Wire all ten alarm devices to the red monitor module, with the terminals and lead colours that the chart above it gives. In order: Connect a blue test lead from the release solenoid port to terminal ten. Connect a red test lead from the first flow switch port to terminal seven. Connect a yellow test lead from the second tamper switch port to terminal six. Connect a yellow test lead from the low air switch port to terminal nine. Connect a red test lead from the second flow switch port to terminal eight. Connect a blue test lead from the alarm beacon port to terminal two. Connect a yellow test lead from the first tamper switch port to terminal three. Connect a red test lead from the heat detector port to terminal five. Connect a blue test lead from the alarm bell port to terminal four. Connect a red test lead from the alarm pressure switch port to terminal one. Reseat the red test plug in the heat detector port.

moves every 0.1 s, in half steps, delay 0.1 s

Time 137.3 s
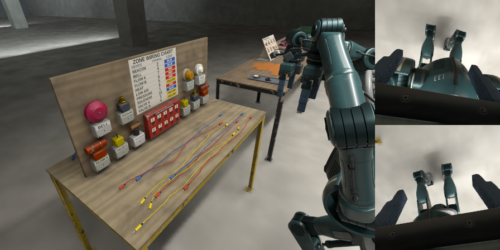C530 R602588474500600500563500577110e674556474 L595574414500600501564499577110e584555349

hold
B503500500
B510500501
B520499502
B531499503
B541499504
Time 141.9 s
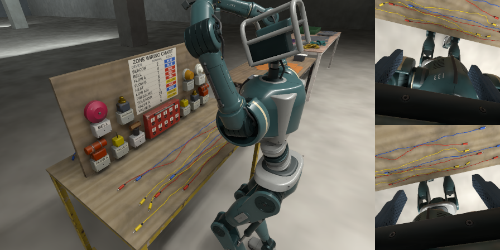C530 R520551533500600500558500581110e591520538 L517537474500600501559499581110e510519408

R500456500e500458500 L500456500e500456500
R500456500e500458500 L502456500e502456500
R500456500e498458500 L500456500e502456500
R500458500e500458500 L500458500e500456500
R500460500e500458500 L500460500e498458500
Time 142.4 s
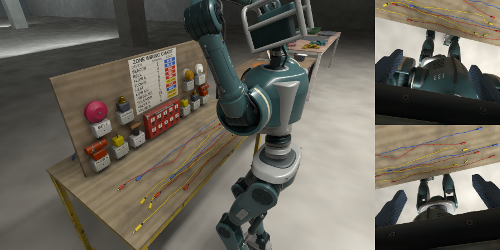C530 R520540533500600500558500581110e591509538 L517525474500600501559499581110e510508408

R500458500e500458500 L500458500e500458500
R500460500e500458500 L500460500e498458498
R500468500e503458503 L500468500e495460497
R500480500e505468503 L500480500e495470495
Le499484496
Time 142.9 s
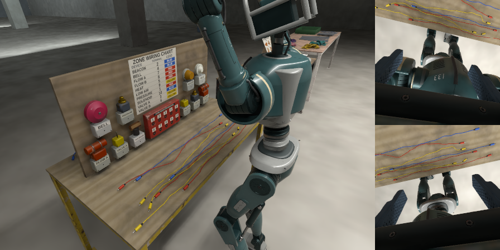C530 R520531533500600500558500581110e591499539 L517516474500600501559499581110e510498407

R500498500 L500498500
hold
hold
L500498500
R500500500500500500460 L500500500500500500460
R503508503502502500460e502504510 L493510497500496502460
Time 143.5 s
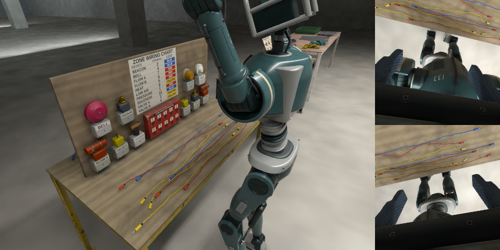C530 R520531533500600500558500581108e591498539 L517516474500600501559499581109e510497407

R504522509502506500460e508510525 L487526495498492502460
R509544521504514501460e516518542 L473550490499486504460
R513566530506522501460e520524553 L460574487497480507460e458528469
R517582537509526502460e523534564 L451592483498474511460
R516590542511528502460e521536563 L447598481498472511460
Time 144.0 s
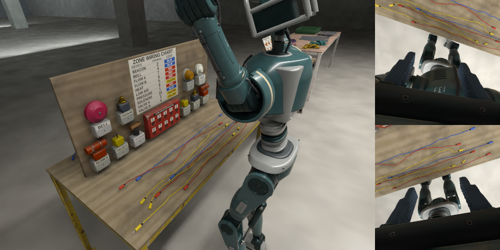C530 R522544539500600505569497572063e595503550 L509531471495600499546503589064e503502401

R518592543511528502460e519536555 L448598479498472511460e457538467
R520592541511528502466e517534547 L450598479498472511465e453542474
R520592541511528502500e515530540 L448600479498472511500e462538476
R520592541510528500500e511536540 L448598481498472511500e466534479
R522592542511528502500e507536537 L448598481498472511500e460542485
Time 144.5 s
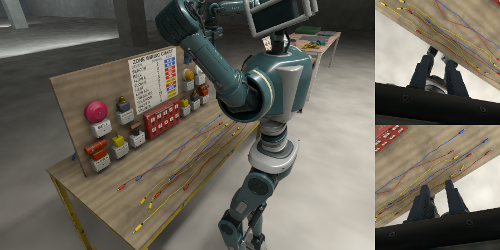C530 R527568550501599515585492552020e599512562 L495557465486599495522507597019e493512394

R520592543511528502500e506538536 L448598479498472511500
R520590543511528502500e502542536 L448598479498472511500
R522590540511530502500e498546537 L450596479498472511500
R522592540511530502500e496552538 L450598481498474511500e462546496
R520592543511528502500e496560538 L450598481498474511500e459554499
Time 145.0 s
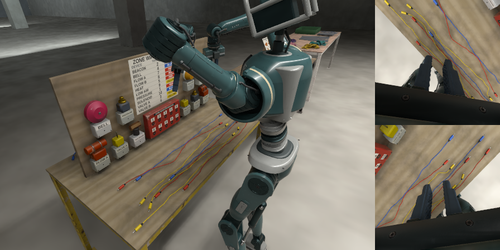C530 R532592561504597524596489527020e600524572 L482583460479597489496510599020e484522392

R520594543511528502500e496566538 L448600479498472511500e461556501
R520592543513528501500e495566534 L448598479498472511500e464558502
R522590540513528501500e494564528 L450598479498472511500e462568503
R522590540511528502500e496564526 L450596479498472511500e466572502
R522592540511530502500e497564523 L450598479499472513500e470572503
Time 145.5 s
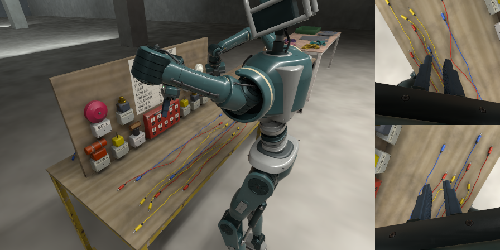C530 R537616572510594531599489500020e599541580 L468609455474595482470510595020e474538392

R522592542511530502500e496566519 L450598481499472513500e475566506
R522590540511528502500e495558513 L450596481498472511500e477564507
R522590540511528502500e497564513 L448596479498472511500e481562506
R522590540511528502500e494562510 L448598479498472511500e484566510
R523590540511528502500 L450598481498472511500
